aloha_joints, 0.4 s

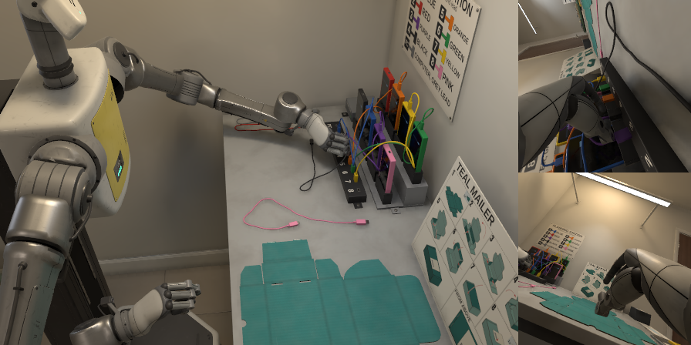R joints -15 69 -69 120 -111 -75 145, 275 -238 100, 84 31 -44, 47 -2 88, 9, tips 17 33 122, 18 68 124, 7 47 81, -11 44 71. L joints 24 47 -37 74 -44 21 20, 739 300 61, 91 -1 -43, -1 100 -4, 8, tips 17 -33 122, 18 -68 124, 7 -46 79, -11 -43 71. Torso joints 803. Base. Camera 398 -912 1025, 3 76 -65, 100 -8 -4
[0.412, 0.823, -0.642, 1.285, -0.776, 0.374, 0.353, 0.08, 0.017, -0.033, 0.122, 0.018, -0.068, 0.124, 0.007, -0.046, 0.079, -0.011, -0.043, 0.071, -0.263, 1.197, -1.211, 2.099, -1.946, -1.307, 2.537, 0.09, 0.017, 0.033, 0.122, 0.018, 0.068, 0.124, 0.007, 0.047, 0.081, -0.011, 0.044, 0.071, 0.803, 0.000, 0.000, 0.000]

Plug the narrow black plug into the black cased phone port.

[0.347, 0.867, -0.648, 1.432, -0.822, 0.211, 0.410, 0.07, 0.017, -0.033, 0.123, 0.018, -0.067, 0.124, 0.007, -0.047, 0.079, -0.011, -0.043, 0.071, -0.264, 1.197, -1.211, 2.098, -1.946, -1.308, 2.538, 0.09, 0.017, 0.033, 0.122, 0.018, 0.068, 0.124, 0.007, 0.047, 0.081, -0.011, 0.044, 0.071, 0.802, 0.000, 0.000, 0.000]
